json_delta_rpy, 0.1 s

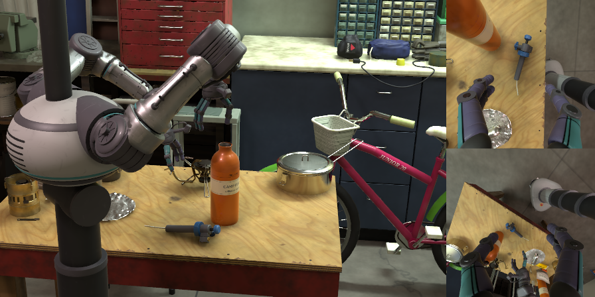R 308 -78 407, 0 0 -100, -99 11 0, 60, tips 0 -34 97, 8 38 97, -8 38 97. L 367 169 214, 17 -25 -95, -78 -63 3, 64, tips 0 37 97, 8 -38 97, -8 -38 97. Camera -551 -1204 892, 58 73 -36, 79 -61 1

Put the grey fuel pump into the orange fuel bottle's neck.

{"right": {"position": {"x": -0.8, "y": -4.2, "z": -4.0}, "rotation": {"roll": -0.1, "pitch": 0.0, "yaw": 4.1}, "grip": 0.70, "thumb": {"thumb_x": 0.0, "thumb_y": 6.3, "thumb_z": 0.1}, "index": {"index_x": 0.0, "index_y": -5.3, "index_z": 1.0}, "middle": {"middle_x": 0.0, "middle_y": -5.3, "middle_z": 1.0}}, "left": {"position": {"x": 2.1, "y": -4.4, "z": -13.0}, "rotation": {"roll": -0.3, "pitch": -0.8, "yaw": -2.2}, "grip": 0.71, "thumb": {"thumb_x": 0.0, "thumb_y": 12.2, "thumb_z": 0.0}, "index": {"index_x": 0.0, "index_y": -9.7, "index_z": -1.0}, "middle": {"middle_x": 0.0, "middle_y": -9.6, "middle_z": -1.0}}}
